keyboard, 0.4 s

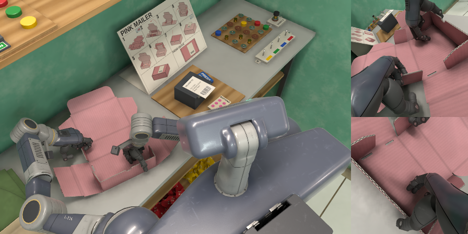R -143 1087 668, 25 93 -27, -64 37 67, 68, tips 15 2 124, 24 84 125, 6 85 125, -10 40 65, -21 39 58. L -357 1067 696, 8 100 -2, -83 6 -55, 26, tips 16 -19 107, 16 -75 108, 6 -43 74, -10 -40 67, -22 -39 60. Base. Camera 1117, 0 78 63, 100 1 0

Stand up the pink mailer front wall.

R> x1 L> d16 r4 s21
